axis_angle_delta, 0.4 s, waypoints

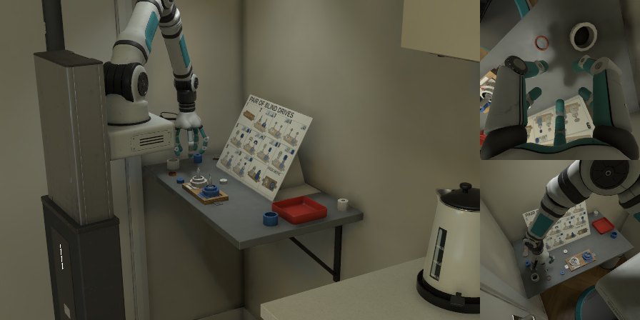R 450 332 85, 0 -1 -100, 100 -7 0, 72, tips 0 -44 147, 42 -14 147, 26 36 147, -26 36 147, -42 -14 146. Base. Camera -678 -1674 792, 53 79 -31, 83 -56 -1

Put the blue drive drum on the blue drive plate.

position: 8.3 7.8 -2.6; rotation: 0.02 0.00 1.00 14.9; gripper: 7.2; thumb: 0.0 0.0 0.0; index: 0.0 0.0 0.0; middle: 0.0 0.0 0.0; ring: 0.0 0.0 0.0; little: 0.0 -0.1 0.0
base: 0.0 0.0 0.0
